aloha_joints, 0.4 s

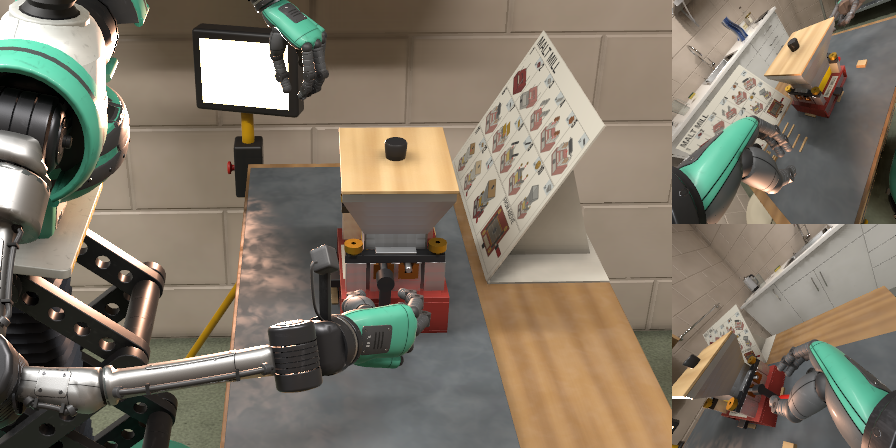R joints -4 53 12 106 116 -51 19, 481 -262 156, 0 96 -28, 99 -4 -13, 38, tips 15 20 124, 24 74 126, 6 73 125, -9 40 66, -21 39 59. L joints 66 101 -46 140 99 -56 7, 377 244 235, -1 -1 -100, -82 57 0, 20, tips 15 -29 124, 23 -65 125, 6 -64 125, -10 -41 66, -21 -39 59. Torso joints 214. Base. Camera 386 -1327 858, 3 87 -49, 100 -3 0
[1.158, 1.768, -0.795, 2.438, 1.734, -0.983, 0.131, 0.21, 0.015, -0.029, 0.124, 0.023, -0.065, 0.125, 0.006, -0.064, 0.125, -0.010, -0.041, 0.066, -0.021, -0.039, 0.059, -0.062, 0.924, 0.201, 1.843, 2.019, -0.882, 0.336, 0.40, 0.015, 0.020, 0.124, 0.024, 0.074, 0.126, 0.006, 0.073, 0.125, -0.009, 0.040, 0.066, -0.021, 0.039, 0.059, 0.214, 0.000, 0.000, 0.000]

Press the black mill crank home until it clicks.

done
